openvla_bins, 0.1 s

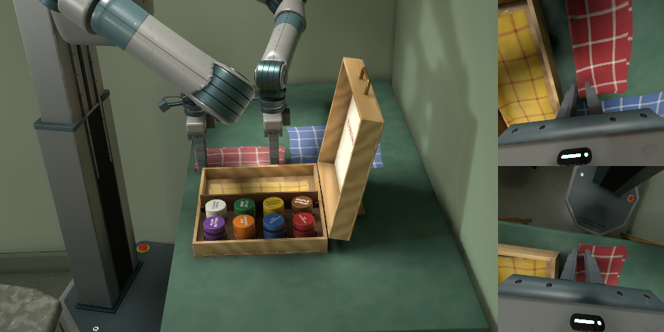R -126 0 1799, 5 85 53, 1 -53 85, 18. L 69 -7 1789, 5 85 53, 1 -53 85, 21. Base. Camera 1751, -5 -85 -52

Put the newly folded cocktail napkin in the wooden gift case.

128 128 128 128 128 128 32 128 128 129 128 128 128 41 128 128 128
